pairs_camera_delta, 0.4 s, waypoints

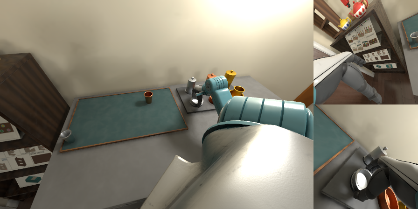R 236 -24 726, 5 68 73, -7 -73 68, 64, tips 15 5 124, 22 85 125, 4 84 125. L -502 231 213, 0 71 71, 79 44 -44, 96, tips 15 12 123, 21 -106 124, 4 -106 125. Base. Head -52 45. Camera 1335, 0 -71 -71

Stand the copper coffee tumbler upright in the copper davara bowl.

R: position x=+0 y=-3 z=-3 grip=+28 thumb thumb_x=+0 thumb_y=-12 thumb_z=+0 index index_x=-1 index_y=+14 index_z=+0 middle middle_x=+0 middle_y=+16 middle_z=+0 | L: position x=+0 y=+0 z=+0 | head pan=+0.1 tilt=+0.0
